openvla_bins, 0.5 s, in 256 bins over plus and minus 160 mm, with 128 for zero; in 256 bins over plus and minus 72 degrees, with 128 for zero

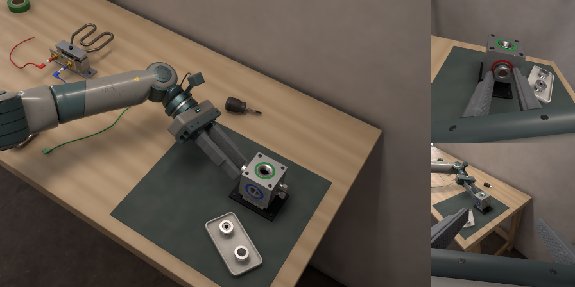R 285 218 576, -14 -44 89, 99 -1 15, 128. L 51 54 1036, 68 73 -10, -48 34 -81, 37. Camera 906, 5 -62 -78

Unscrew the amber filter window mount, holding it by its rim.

128 129 127 128 128 128 255 129 128 128 209 173 99 73
